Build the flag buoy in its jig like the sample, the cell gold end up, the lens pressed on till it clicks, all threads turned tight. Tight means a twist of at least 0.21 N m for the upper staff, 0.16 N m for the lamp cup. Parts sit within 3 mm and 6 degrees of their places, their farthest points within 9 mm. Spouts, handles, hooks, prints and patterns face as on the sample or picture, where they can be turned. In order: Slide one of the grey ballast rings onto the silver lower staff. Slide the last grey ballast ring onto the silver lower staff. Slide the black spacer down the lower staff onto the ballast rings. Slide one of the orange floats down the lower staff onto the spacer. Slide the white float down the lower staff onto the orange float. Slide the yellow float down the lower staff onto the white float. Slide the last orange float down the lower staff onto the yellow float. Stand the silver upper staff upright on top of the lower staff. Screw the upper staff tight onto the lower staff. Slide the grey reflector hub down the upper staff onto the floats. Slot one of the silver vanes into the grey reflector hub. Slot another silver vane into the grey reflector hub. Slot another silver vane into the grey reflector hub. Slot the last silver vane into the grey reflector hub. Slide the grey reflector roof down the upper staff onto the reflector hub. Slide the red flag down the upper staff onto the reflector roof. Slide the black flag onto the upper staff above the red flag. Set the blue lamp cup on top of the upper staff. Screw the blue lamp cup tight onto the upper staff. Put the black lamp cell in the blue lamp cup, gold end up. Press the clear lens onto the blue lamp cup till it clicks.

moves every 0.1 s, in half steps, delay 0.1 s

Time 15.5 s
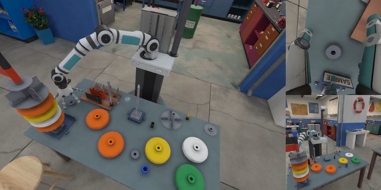C548 R370713421500600500559500419158t500410646i611464630m553573647r447573647l388464630e446593458

R484480524497500497500t500512500m494492500r506492500
R480476530497500497500t500508500m494492500r506492500
R482476529t500506500m494492500r506491500
R487482521497500499500t500504500m494492500r506491500
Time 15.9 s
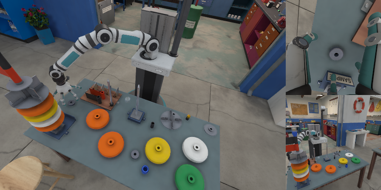C548 R366709426502600498559497419137t500425647i612463629m546563647r455563647l387464629e445593461

R494490511t500504500m494492500r506491500
R499494507t500505500m494492500r502497500
Rt500506500m498497500r503497500
R501496502t500506500m498497500r503497500
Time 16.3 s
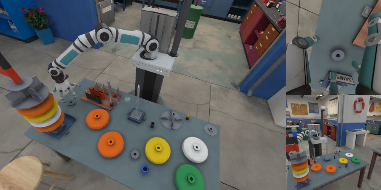C548 R364707428502600497559496419118t500432647i612463629m539553647r460554647l387464629e444592463

Rt500499500i499500501m498498500r503496500l501500501
Ri501500500m500500499r500499500l500500501
Rt500500499m499499500r500499500
Rt500502500r501499500
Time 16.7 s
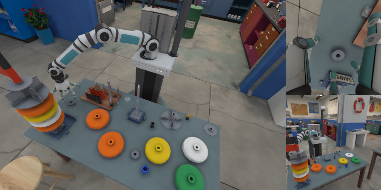C548 R364707428502600497559496419114t500432647i613463629m538552647r463551647l387463629e444592463

Rt500510500i496501503m495493500r505493500l502500502
R503504501t500503500i499500500m500499500r500499500l499500499
R503516501m501501500r499501500
R503528501r498503500
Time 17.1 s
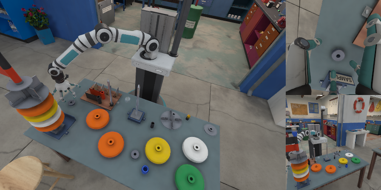C548 R364708428502600497559496419105t500439647i611464630m536549647r465548647l388464630e444593463

R500536500i501500500
R500538500i500500501
R503536501i500500501
R503528501
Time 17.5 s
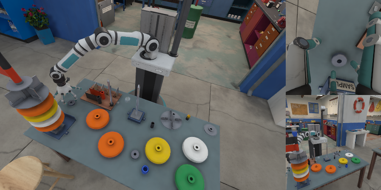C548 R364717428502600497559496419109t500437646i613463629m537550647r463550647l387464629e442600462

R503520501
R503512501i501500499
R503506501
hold
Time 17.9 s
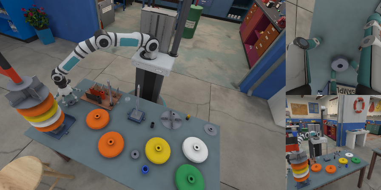C548 R364721428502600497559496419109t500437646i611464631m537550647r463550647l387464629e442602462

hold
Rt500502500m499499500r501499500
Rt500505500m497496500r503496500
hold
Rt500505500m497496500r503496500
Rt500505500m497496500r503496500
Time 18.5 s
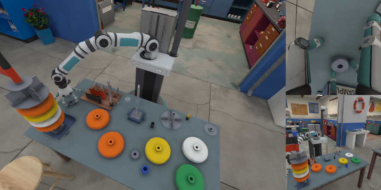C548 R364721428502600497559496419102t500441646i611464631m535548647r465548647l387464629e442602462

Rt500505500m497496500r503496500
Rt500505500m497496500r503496500
Rt500505500m500501500r500500499
R501498502t500505500
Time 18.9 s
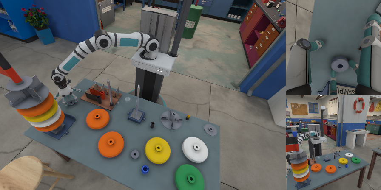C548 R364721428502600497559496419093t500447646i611464631m533544647r467545647l387464629e442602462

Rt500505500m500501500r500501500
Rt500505500
Rt500505500
Rt500505500
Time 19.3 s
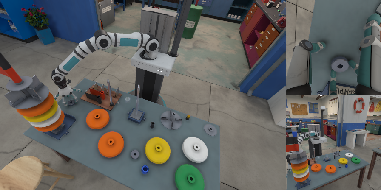C548 R364721428502600497559496419090t500454646i611464631m533545647r467545647l387464629e442602462

Rt500505500
Rt500505500
Rt500505500
Rt500505500
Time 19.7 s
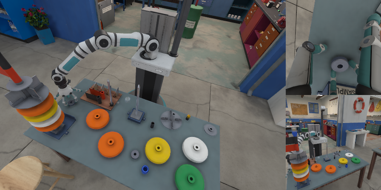C548 R364721428502600497559496419086t500460646i611464631m533545647r467545647l387464629e442602462

Rt500505500
Rt500505500
Rt500505500
Rt500505500
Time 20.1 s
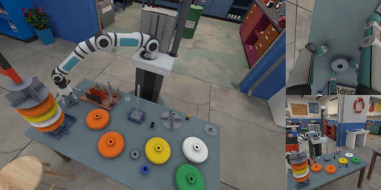C548 R364721428502600497559496419081t500467646i611464631m533545647r467545647l387464629e442602462

Rt500504500
Rt500504500
Rt500504500
Rt500504500
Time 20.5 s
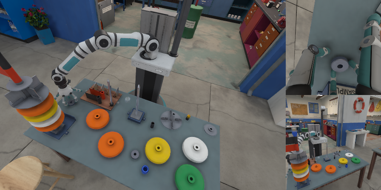C548 R364721428502600497559496419078t500472646i611464631m533545647r467545647l387464629e442602462

Rt500504500
Rt500505500
Rt500505500
Rt500505500
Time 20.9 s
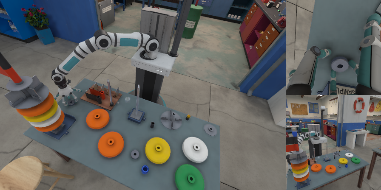C548 R364721428502600497559496419073t500478646i611464631m533545647r467545647l387464629e442602462

Rt500505500
Rt500505500
Rt500505500
Rt500505500
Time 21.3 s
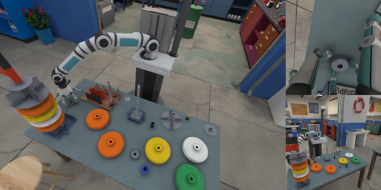C548 R364721428502600497559496419070t500484647i611464631m533545647r467545647l387464629e442602462

Rt500505500
Rt500505500
Rt500505500
Rt500505500
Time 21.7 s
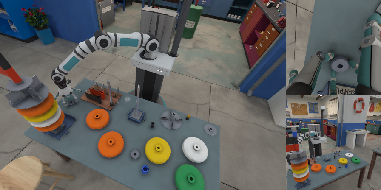C548 R364721428502600497559496419065t500491647i611464631m533545647r467545647l387464629e442602462

Rt500501499m499499500r501499500
Rt500503497i500499500m497496499r503496499l503501503
Rt500505496i496501503m495494499r505494499l506501505
Ri493502506
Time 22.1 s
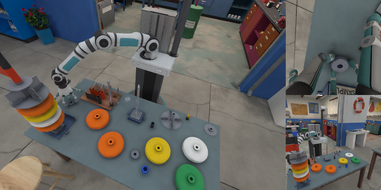C548 R364721428502600497559496419062t500494645i611464631m533545647r467545647l387464629e442602462

Rt500504498m495495499r505495499l506502505
Ri494502505l506502505
Ri495502504l506502505
Ri496502503l506502504
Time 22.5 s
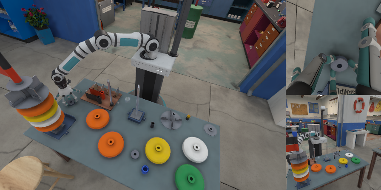C548 R364721428502600497559496419055t500498643i604466637m532541646r468541646l395466636e442602462

Rl505502503
Rl504501502
Rt500503499i498500501l505502503
Ri497501501l506502504
Rt500505497m494495499r506495499l505502503
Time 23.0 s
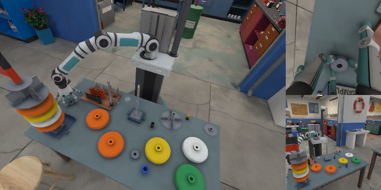C548 R364721428502600497559496419055t500498644i599468640m532541646r468541646l404469642e442602462

R503498501497498497500t500510493i497501501m490490498r510490498l502501501
R501500502493498494500t500512491i495502503m489488497r512488497
R501502502490500491500t500512492i494502503m488488497r512487497l501500500
R501502502488500492500i495502503r513487497l502500501
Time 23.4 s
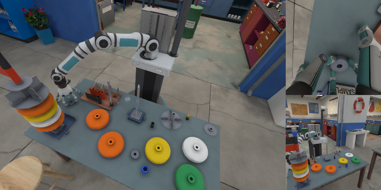C548 R364721428505600494560492420052t500500642i594470643m532539646r468541646l407470644e441603463

R501502502489500494500l503501501
R501502502491502495500t500509494i498500501m487491497r514486496
Ri498500501r515486496
R504500500
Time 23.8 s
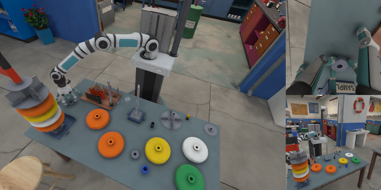C548 R364722428509599487559484420053t500502642i592470644m531539646r467541646l408471644e440607465

R504488500499500498500
R507470501499502498500
R512442504497512499500m486492497r516487496
R521416504498524501500
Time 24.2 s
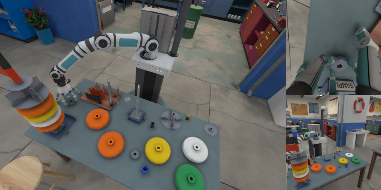C548 R365717428510599487556484418053t500502642i590471645m531539646r467541646l410471645e441601466

R532406504498532501500
R539410501500536500500m485493497
R545418499499538498500
R548424495499538498500t499508495m484493497r517488496
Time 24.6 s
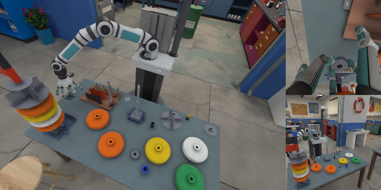C548 R371701429506599485536484408053t500502642i590471645m531539646r467541646l410471645e446584467

R551428492499538498500
R554432489499538498500
R557438487500538500500
R559440484500538500500t499508494m484493496r518489495
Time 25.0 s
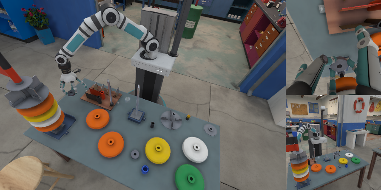C548 R382687426502599484509484402053t500502642i590471645m531539646r467541646l410471645e456566468

R560444482499538498500
R561446481499538498500
R563448480498538501500t499507495m483493496r519489495
R566448477498538501500
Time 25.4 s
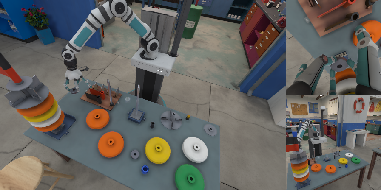C548 R396674422496599484477484404053t500502642i590471645m530540646r467541646l410471645e471551469

R566452477499538498500
R564454478499538498500t499507495r520489495
R564454476500538500500t499506496
R566454477500538500500t499506496m482493496
